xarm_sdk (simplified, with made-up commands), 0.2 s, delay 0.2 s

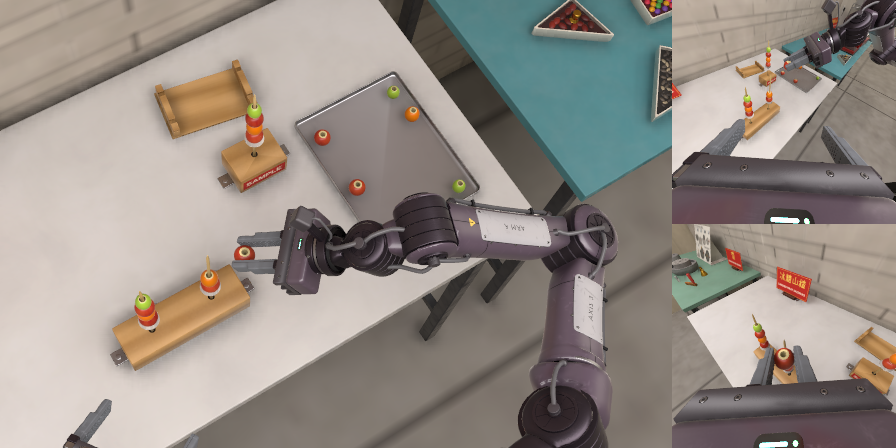R 561 -172 1113, 73 40 -55, 48 -88 0, 27. L 488 102 1174, 21 -81 -54, -95 -29 8, 110. Base. Camera 253 191 2405, 17 -35 -92, -78 -62 9
right.set_servo_cartesian([561.1, -172.3, 1113.4, 179.9, -56.7, 29.0])
right.set_gripper_position(206)
left.set_servo_cartesian([488.0, 101.8, 1173.9, 171.7, -56.6, -65.9])
left.set_gripper_position(850)
base.move(0.0, 0.0, 0.0)

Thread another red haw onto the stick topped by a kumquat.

right.set_servo_cartesian([572.0, -166.7, 1114.1, 179.9, -56.8, 29.0])
right.set_gripper_position(193)
left.set_servo_cartesian([487.9, 101.7, 1174.0, 171.8, -56.6, -66.0])
base.move(0.2, 0.0, 0.0)
